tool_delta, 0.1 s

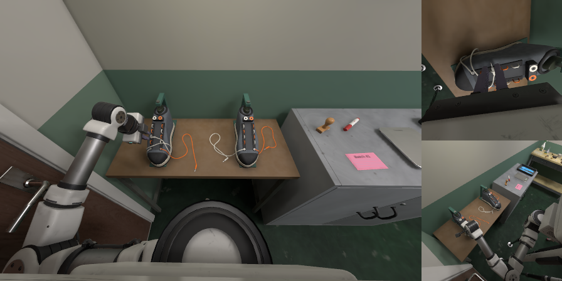R -289 471 415, 2 90 43, 1 -43 90, 15. Base. Camera 601, 0 77 63, 100 0 0

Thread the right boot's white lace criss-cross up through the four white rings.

R501500514500500500500 B500500500
